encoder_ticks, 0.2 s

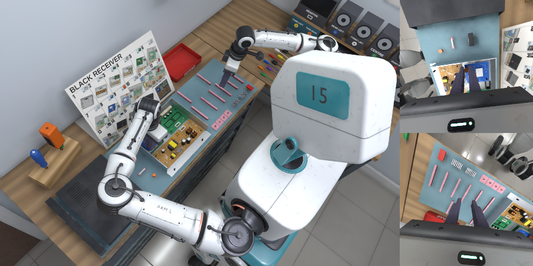R joints 99 63 -94 107 93 -88 21, 456 -306 144, 8 4 -100, -39 92 0, 32. L joints 96 28 -102 93 95 -81 -24, 480 111 82, 0 0 -100, 100 4 0, 12. Torso joints 337. Base. Camera 108 455 1109, 23 -44 -87, -75 -65 14
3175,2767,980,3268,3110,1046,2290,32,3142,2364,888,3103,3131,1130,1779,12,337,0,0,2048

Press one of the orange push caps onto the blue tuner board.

3175,2767,980,3268,3110,1046,2290,32,3133,2364,885,3102,3123,1137,1779,0,337,0,0,2048
